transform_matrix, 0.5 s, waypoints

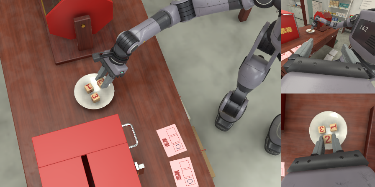R 505 -644 831, 44 -25 -86, -49 -87 0, 27. L 435 105 1062, -26 -96 -14, -96 27 -5, 94. Camera 1105 -248 2222, -40 -16 -90, -46 89 4
right matrix: 0.751 -0.493 0.439 0.505 -0.424 -0.870 -0.252 -0.644 0.506 0.004 -0.862 0.831; gripper: 0.027
left matrix: -0.083 -0.963 -0.257 0.435 -0.118 0.265 -0.957 0.105 0.990 -0.049 -0.136 1.062; gripper: 0.094

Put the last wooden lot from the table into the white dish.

right matrix: 0.751 -0.491 0.441 0.509 -0.421 -0.871 -0.252 -0.645 0.508 0.004 -0.862 0.813; gripper: 0.017
left matrix: -0.083 -0.963 -0.257 0.435 -0.118 0.266 -0.957 0.105 0.990 -0.049 -0.135 1.062
